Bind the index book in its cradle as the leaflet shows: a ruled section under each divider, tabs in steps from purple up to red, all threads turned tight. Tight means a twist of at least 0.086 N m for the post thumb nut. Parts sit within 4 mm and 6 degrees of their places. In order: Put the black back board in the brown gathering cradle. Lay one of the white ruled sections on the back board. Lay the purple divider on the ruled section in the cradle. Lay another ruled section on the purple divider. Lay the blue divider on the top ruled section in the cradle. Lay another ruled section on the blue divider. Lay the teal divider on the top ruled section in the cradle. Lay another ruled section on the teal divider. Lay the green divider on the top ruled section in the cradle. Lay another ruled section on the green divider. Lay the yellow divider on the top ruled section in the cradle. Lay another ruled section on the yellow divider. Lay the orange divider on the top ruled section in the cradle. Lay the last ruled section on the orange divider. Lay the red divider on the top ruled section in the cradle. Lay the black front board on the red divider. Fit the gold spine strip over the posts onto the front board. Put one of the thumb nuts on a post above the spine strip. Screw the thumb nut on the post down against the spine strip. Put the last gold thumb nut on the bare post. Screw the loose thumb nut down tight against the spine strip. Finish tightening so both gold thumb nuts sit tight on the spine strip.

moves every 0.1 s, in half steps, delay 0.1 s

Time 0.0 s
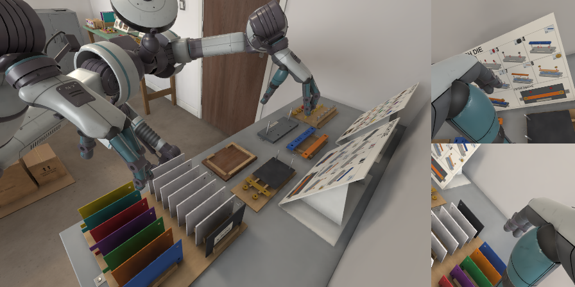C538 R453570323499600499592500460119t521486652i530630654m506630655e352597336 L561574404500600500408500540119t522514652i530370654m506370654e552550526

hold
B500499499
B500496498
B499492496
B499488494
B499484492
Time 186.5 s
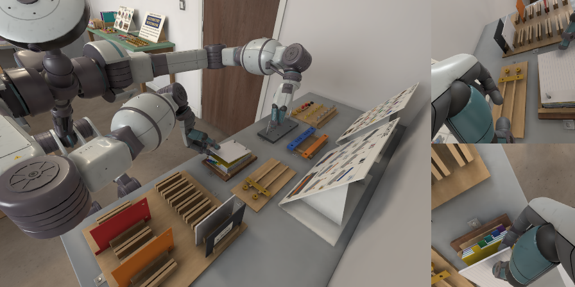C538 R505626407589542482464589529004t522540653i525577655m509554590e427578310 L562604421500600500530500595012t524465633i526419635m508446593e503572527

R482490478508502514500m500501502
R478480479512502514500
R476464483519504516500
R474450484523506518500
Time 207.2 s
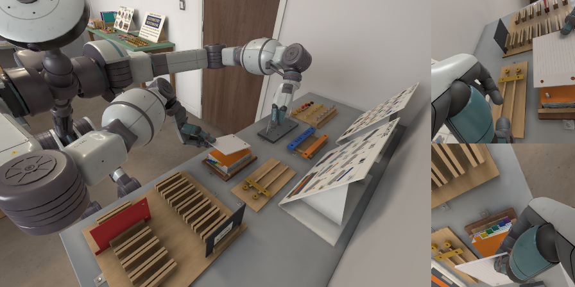C538 R501616407596520479484597518000t522548653i527566655m509555579e428575311 L562604421500600500530500595012t524465633i526419635m508446593e503572527

R507504507
R512508511502496499500
R515510514502494499500
R511512509
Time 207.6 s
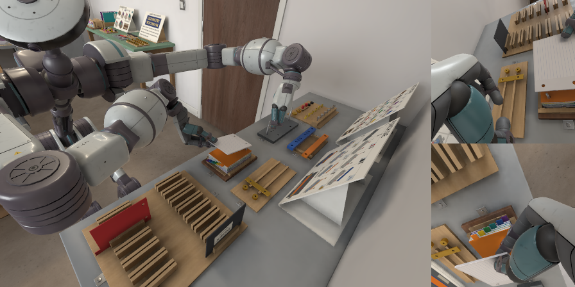C538 R503617409596520481484597518000t522548653i527566655m509555579e428576311 L562604421500600500530500595012t524465633i526419635m508446593e503572527

R506512505
R502514503502498499500t506520492
R501514502
R500512500
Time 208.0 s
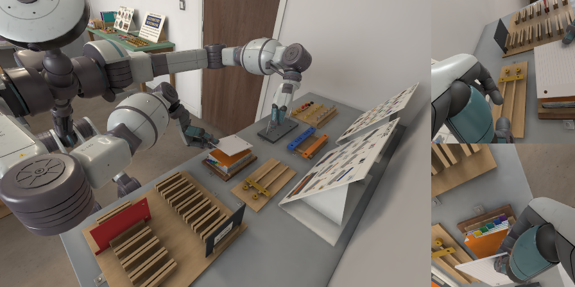C538 R504620410597519483484597518000t523548653i527566655m509555579e429579312 L562604421500600500530500595012t524465633i526419635m508446593e503572527

R500510500
hold
hold
hold
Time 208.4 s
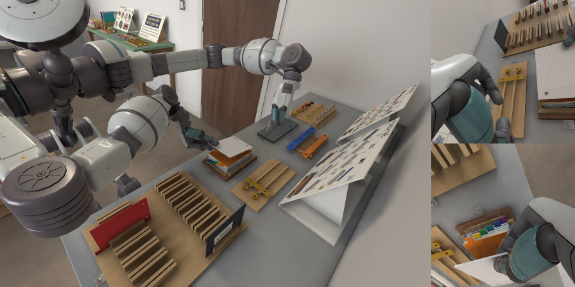C538 R505622410597519483484597518000t523548653i527566655m509555579e429580312 L562604421500600500530500595012t524465633i526419635m508446593e503572527

hold
R500502500498500501500
R500504500
R500506500
R500510500e500498500
R500512500
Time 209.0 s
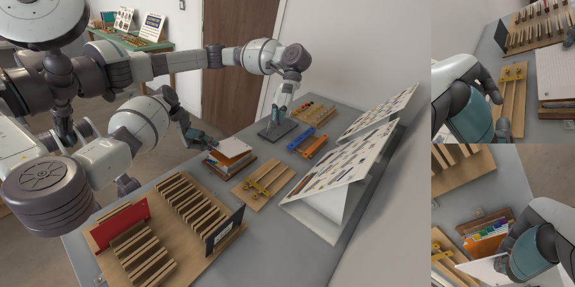C538 R505623410597520483483597518000t523548653i527566655m509555579e429580312 L562604421500600500530500595012t524465633i526419635m508446593e503572527

R500508500
R500506500
hold
hold
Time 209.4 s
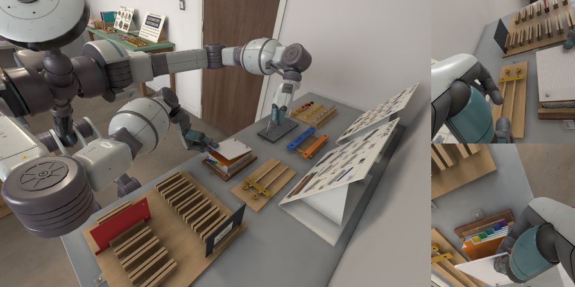C538 R505624410597520483483597518000t523548653i527566655m509555579e429581312 L562604421500600500530500595012t524465633i526419635m508446593e503572527

hold
R499500498t503510497i500489496
R499500496t501500500i500499500
Rt500499500i500501500
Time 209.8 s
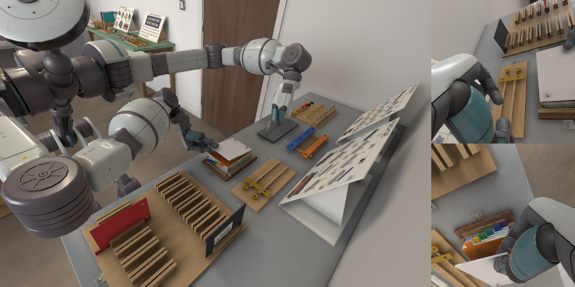C538 R504625410597520483483597518000t522548653i526566655m509555579e429581312 L562604421500600500530500595012t524465633i526419635m508446593e503572527

R500500497
R500498497501500504500t500500499i500501500
R502498499501500512500t500499500
R503496498503500518500t500495500i500505500m500500501
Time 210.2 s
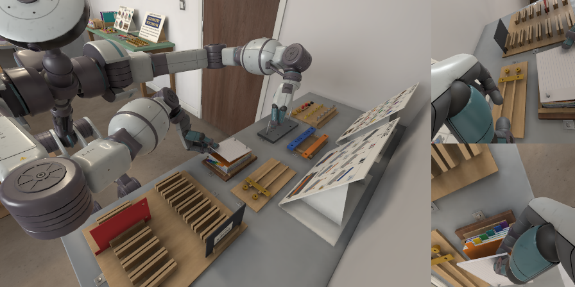C538 R505625409596524483480596518000t522546653i526569656m509555579e428580312 L562604421500600500530500595012t524465633i526419635m508446593e503572527

R504496495505500524500t500493500i499509499m500499507
R503494493504500527500t500495500i498508499
R499494491506500525500i498504499m500500507
R492496486504500519500i499500500m500500507
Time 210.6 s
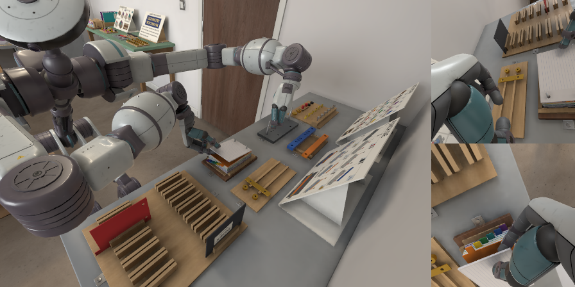C538 R505624408590541484462590521005t522540653i524577655m509554586e428579311 L562604421500600500530500595012t524465633i526419635m508446593e503572527

R488496479503500515500m500500507e488492484
R482488478508502514500m500499504e485492482
R479478481512504514500t499501500m500500502e480498475
R477464485519506516500e478502472
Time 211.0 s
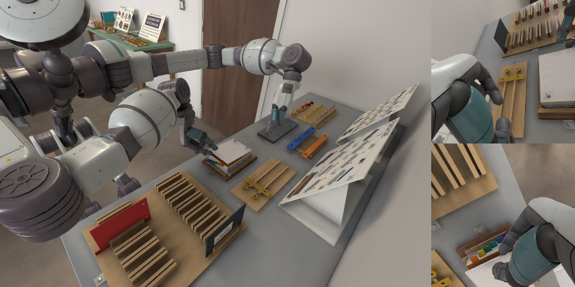C538 R501622403585551486453584527005t522540653i524576655m509554592e425578307 L562604421500600500530500595012t524465633i526419635m508446593e503572527

R472454485525508519500e474506470
R469452480528508519500m500500501
R466456470528508519500
R458468451527508520500
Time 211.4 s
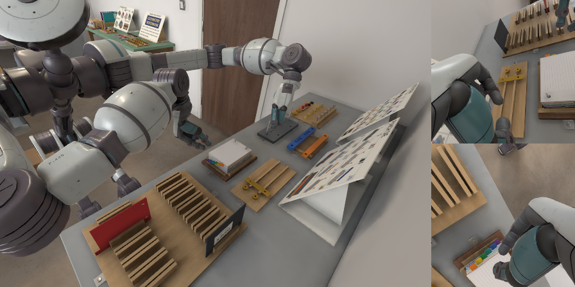C538 R494614400577563492445572543004t521541653i524576655m509554593e420579302 L562604421500600500530500595012t524465633i526419635m508446593e503572527

R450476433525508519500
R442484418524508517500
R439488411522506517500
R438490409522506517500
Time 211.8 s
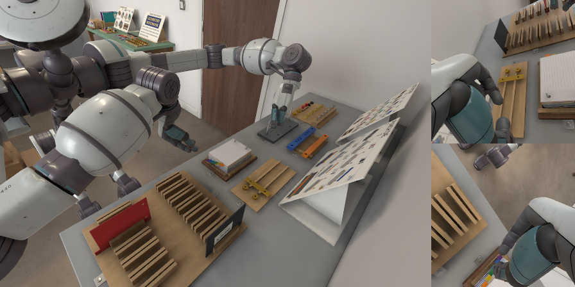C538 R481609383566575502439553559004t521541653i524576655m509554593e401587286 L562604421500600500530500595012t524465633i526419635m508446593e503572527

R438490409522506517500
R438492409522508517500
R438492409522508517500
R437492407522506517500e395518459
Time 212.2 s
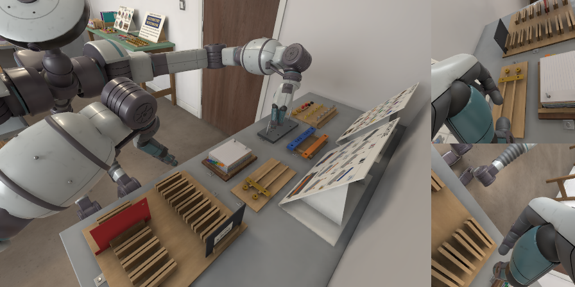C538 R467607363558581512437535570004t521541653i524576655m509554593e379594274 L562604421500600500530500595012t524465633i526419635m508446593e503572528

R439492406523506518500e397514465
R440492408523508518500
R440492408522508517500
R438492409522506517500
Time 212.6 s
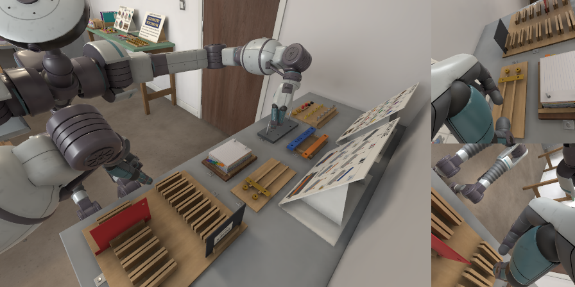C538 R453605344549584523438515577004t521541653i524576655m509554593e356597268 L562604421500600500530500595012t524465633i526419635m508446593e503573527

R438494409523506518500
R443500413523506518500
R451508420523506518500
R460520433523508518500
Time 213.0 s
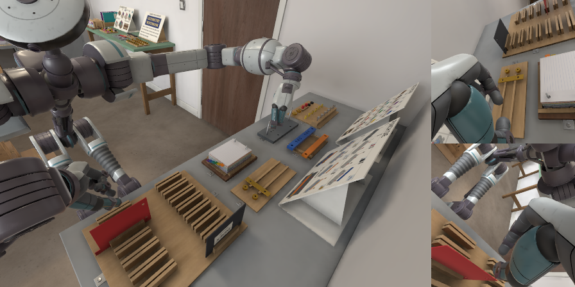C538 R441604328541584534440496580004t521541653i524576655m509554593e342599266 L562604421500600500530500595012t524465633i526419635m508446593e503573527

R467528447523508518500
R478526462518504515500
R487518475510502510500
R494510487505502507500
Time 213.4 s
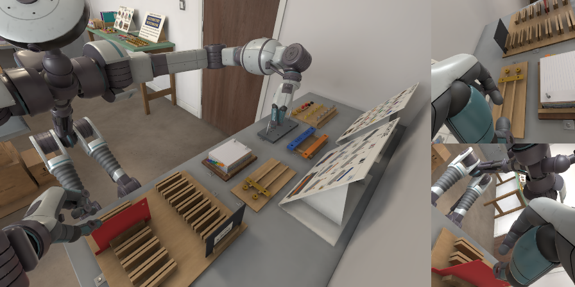C538 R434609317533582546446477581004t521541653i524576655m509554593e331603267 L562604421500600500530500595012t524465633i526419635m508446593e503573527

hold
hold
hold
R500504500
R500510500
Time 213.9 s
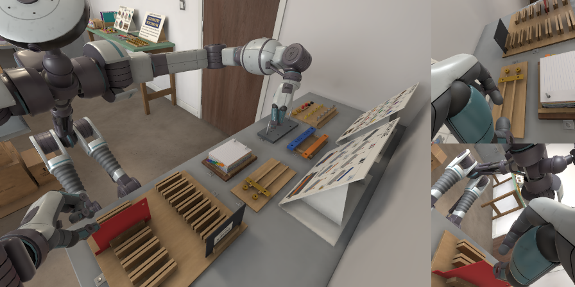C538 R434610317532582547446475581004t521541653i524576655m509554593e331603267 L562604421500600500530500595012t524465633i526419635m508446593e503573527

R500518497
R500524497
R502528499
R500530500e491504501
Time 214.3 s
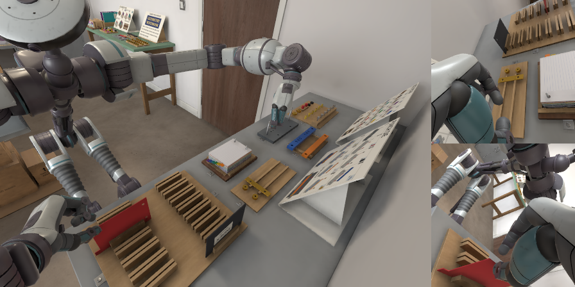C538 R434613317532583547446475581004t521541653i524576655m509554593e330604267 L562604421500600500530500595012t524465633i526419635m508446593e503573527

R500530500t500504500i500496500
R500528500
R500522500i500496500
R500514500t500503500i500496500
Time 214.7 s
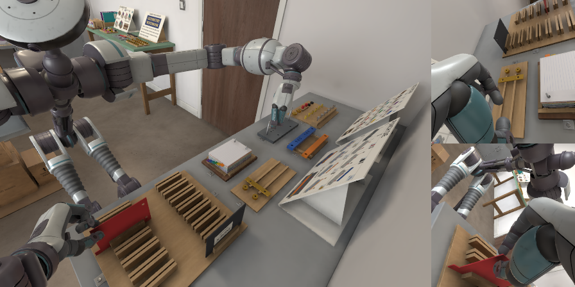C538 R434620317532582547446475581000t521544653i524573655m509554593e329606268 L562604421500600500530500595012t524465633i526419635m508446593e503573527

Rt500503500i500496500
R500502500t500503500i501495500
Rt500503500i501495500
Rt500503500
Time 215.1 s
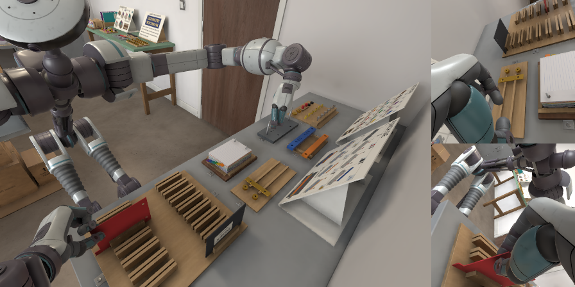C538 R434622317532583546446476581000t521547653i525568655m509554593e328607268 L562604421500600500530500595012t524465633i526419635m508446593e503573527

Rt500499500i500499500
Rt501506498i501493497m500500498
Rt501513495i502486494m500499496
Rt502518493i503483492
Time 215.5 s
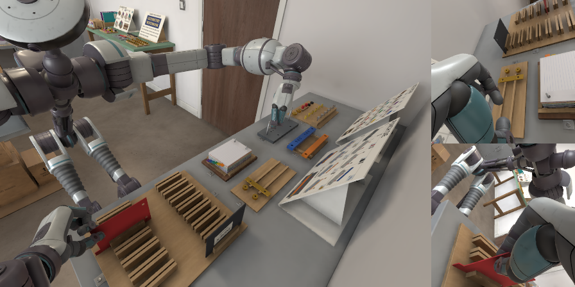C538 R434622317532583546446476581000t521547653i525566655m509554592e328607268 L562604421500600500530500595012t524465633i526419635m508446593e503573527

Ri503484494m500500496
Ri503484494m500500496
R500498500m500500496
R500490500m500500496
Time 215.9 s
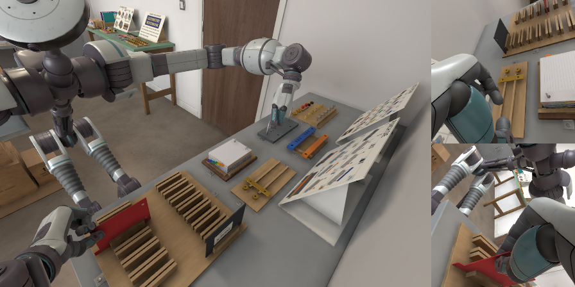C538 R434622317532583546446476581000t521549652i526565655m509554587e328607268 L562604421500600500530500595012t524465633i526419635m508446593e503573527

R500480500i502484493m500500496
R500462500
R500442500m500500496
R500422500
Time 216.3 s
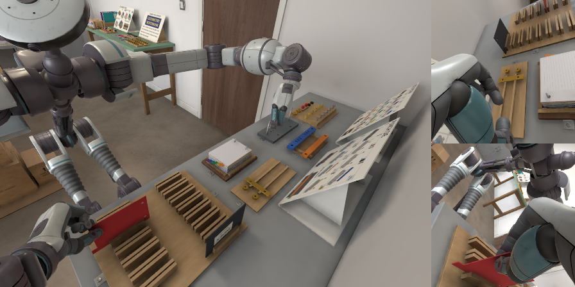C538 R434615317532583546446476581000t521549652i525565654m509554582e330604267 L562604421500600500530500595012t524465633i526419635m508446593e503573527

R501412502499500498500
R507416510498500497500m500502499
R515428521494500495500
R526454540486498488500
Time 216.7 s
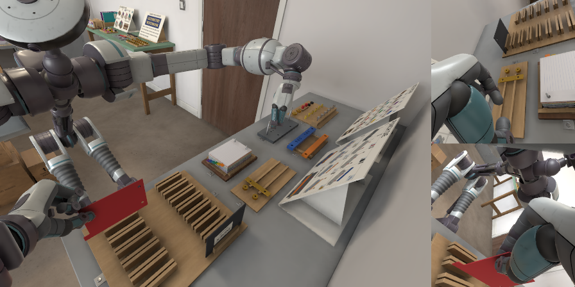C538 R435597318534583545446478581000t521549652i525565654m509555579e335597266 L562604421500600500530500595012t524465633i526419635m508446593e503573527

R536478555480496482500e540476498
R545494566476496480500
R546500573474496477500
R548506574473498475500
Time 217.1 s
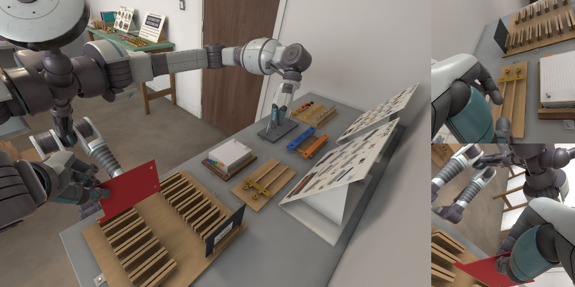C538 R444593330543584532442498582000t521549652i525565654m509556579e346593266 L562604421500600500530500595012t524465633i526419635m508446593e503572527

R549506573473498475500
R549506573473496475500
R549506573473496475500
R548508574473496475500
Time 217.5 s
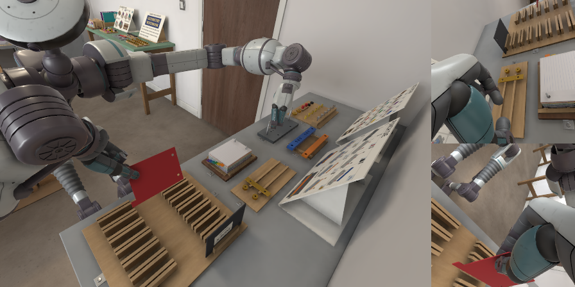C538 R455594345557580516442526578000t521549652i525565654m509556579e360589268 L562604421500600500530500595012t524465633i526419635m508446593e503572527

R548508574473496475500
R548508571473496475500t504516495m500500499e574470521
R548508571473496475500e572468522
R548508571473496475500
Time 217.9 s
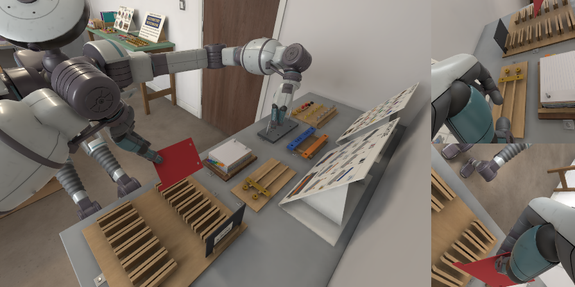C538 R467595360571571502447551568000t521549652i525565654m509556579e377583273 L562604421500600500530500595012t524465633i526419635m508446593e503572527

R549508573474498477500
R549514573474496477500
R550520570473496475500
R550530567473496475500
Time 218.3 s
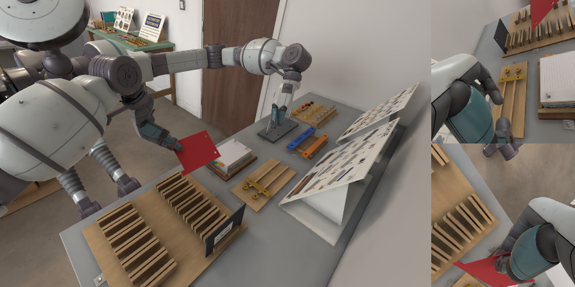C538 R478597376582557491456572554000t521549653i525565654m509556578e395578281 L562604421500600500530500595012t524465633i526419635m508446593e503572527

R550538567473496475500e579486552
R550544567473496475500e579486559
R550546567473496475500e578492565
R550546567473496475500e576496569
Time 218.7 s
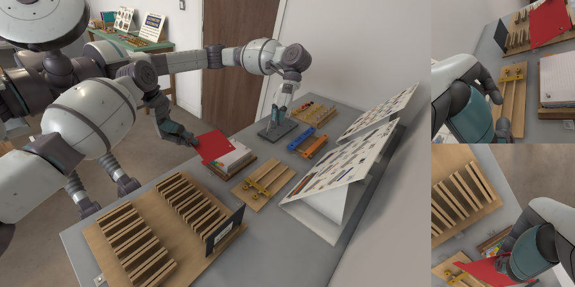C538 R489604390591539483469588536000t521549653i525565654m509556578e412575294 L562604421500600500530500595012t524465633i526419635m508446593e503573527

R548544564474496477500
R543542553478498483500
R533538540485498489500
R522528524493498493500
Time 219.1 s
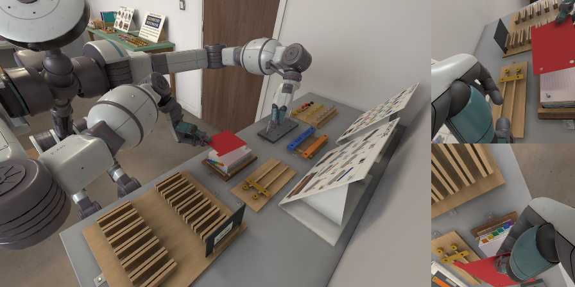C538 R500613403595522480482596520000t521549653i525565654m509556578e425576308 L562604422500600500530500595012t524465633i526419635m508446593e503572527

R511518512
hold
hold
hold
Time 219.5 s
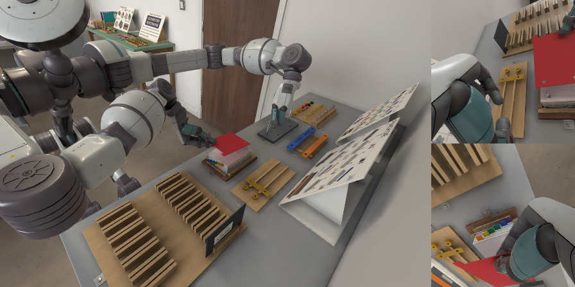C538 R502616406596519480484597518000t521549653i525565654m509556578e427577309 L562604421500600500530500595012t524465633i526419635m508446593e503572527

hold
R505502504498500501500
R509504509
R514506512496500501500e515490521
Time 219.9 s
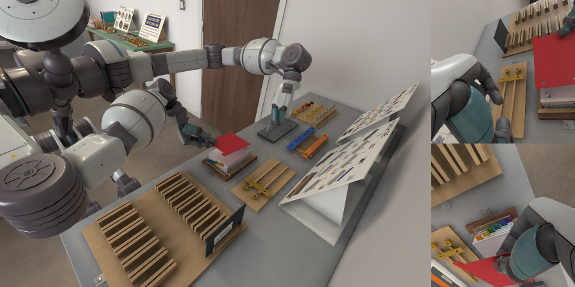C538 R502616406596520480484597517000t521549653i525565654m509556578e427577310 L562604421500600500530500595012t524465633i526419635m508446593e503572527

R515508514494502502500
R514510512495500503500
R507514507
R504516502
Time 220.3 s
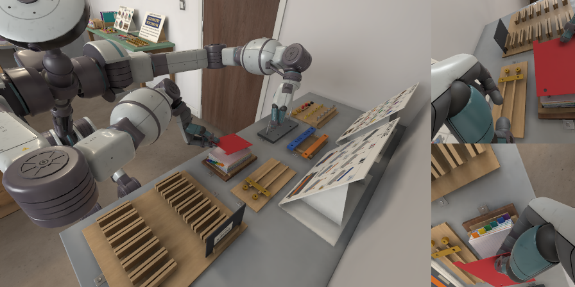C538 R505619409596521479482597514000t521549653i525565654m509556578e431576315 L562604422500600500530500595012t524465633i526419635m508446593e503572527

R500516500
R498518501
R498518501
R500514500
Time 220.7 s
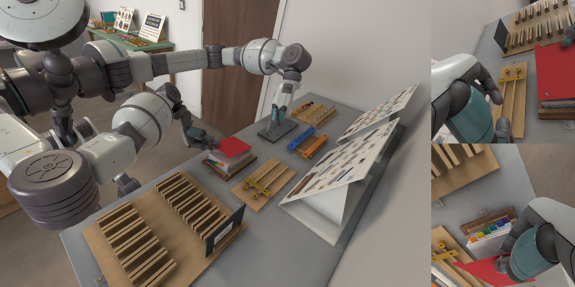C538 R505622409596521479482597514000t521549653i525565654m509556578e431578315 L562604421500600500530500595012t524465633i526419635m508446593e503572527

R500510500
hold
R500500500
hold
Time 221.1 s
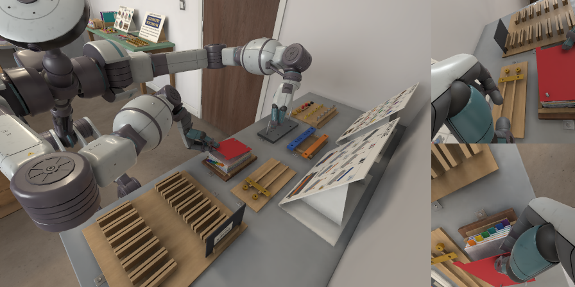C538 R505624409596521479482597514000t521549653i525565654m509556578e431580315 L562604421500600500530500595012t524465633i526419635m508446593e503572527

hold
R500500497t503513496i502489496
Rt501504499i501496499
R500500497t500499500i500501500
R500500497
